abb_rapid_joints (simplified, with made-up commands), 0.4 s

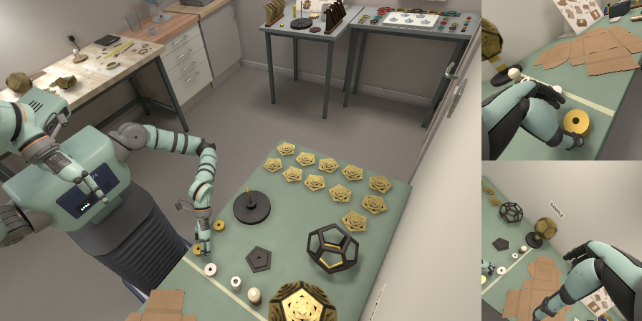R joints 152 51 -85 91 -108 113 -144, 405 -18 500, 0 0 -100, 100 0 0, 61, tips 13 -11 103, 13 89 104, 5 37 62. L joints 35 48 -31 118 80 -73 54, 452 108 43, -19 -38 -91, -89 46 0, 56, tips 13 -5 105, 18 -73 105, 3 -74 105. Torso joints 219. Base. Camera 942 -58 927, -50 47 -73, 79 59 -16
T_ROB_R: MoveAbsJ [152.4,51.0,-84.9,91.5,-108.0,113.3,-144.1], v10, fine, tool0;
T_ROB_R: g_MoveTo 60.7;
T_ROB_R: Set_thumb [12.7,-10.6,103.2];
T_ROB_R: Set_index [13.1,88.8,103.9];
T_ROB_R: Set_middle [4.7,36.6,62.4];
T_ROB_L: MoveAbsJ [34.9,48.3,-31.0,117.6,79.9,-72.9,54.2], v10, fine, tool0;
T_ROB_L: g_MoveTo 56.0;
T_ROB_L: Set_thumb [12.7,-4.9,104.5];
T_ROB_L: Set_index [17.9,-73.5,105.4];
T_ROB_L: Set_middle [3.4,-73.7,105.4];
Set_torso [219.1];
Set_base [0.0,0.0,0.0];

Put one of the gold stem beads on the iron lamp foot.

T_ROB_R: g_MoveTo 60.8;
T_ROB_R: Set_thumb [12.6,-10.3,103.3];
T_ROB_R: Set_index [13.8,89.0,104.3];
T_ROB_R: Set_middle [4.7,36.6,62.3];
T_ROB_L: MoveAbsJ [33.1,45.7,-32.9,116.3,76.1,-71.0,52.4], v80, fine, tool0;
T_ROB_L: g_MoveTo 55.9;
T_ROB_L: Set_thumb [12.7,-4.8,104.5];
T_ROB_L: Set_index [17.9,-73.2,105.3];
T_ROB_L: Set_middle [3.4,-73.4,105.4];
Set_base [0.0,0.2,0.0];
